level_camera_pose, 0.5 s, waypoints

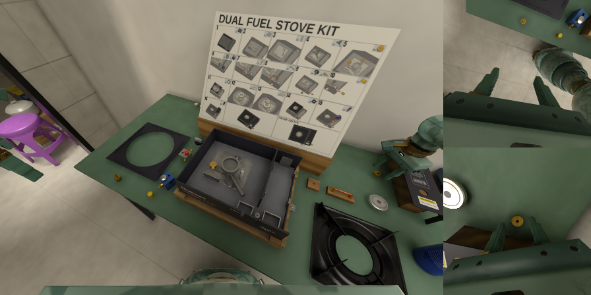R 608 509 315, 0 100 0, -8 0 100, 47. L -434 290 182, 0 100 0, 94 0 -34, 70. Base. Head 0 50. Camera 545, 0 76 64, 100 0 0
R652627329500600500492500600047 L391573296500600500594500466070 B500500500 E500500

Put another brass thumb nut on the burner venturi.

R652633329500600500492500600047
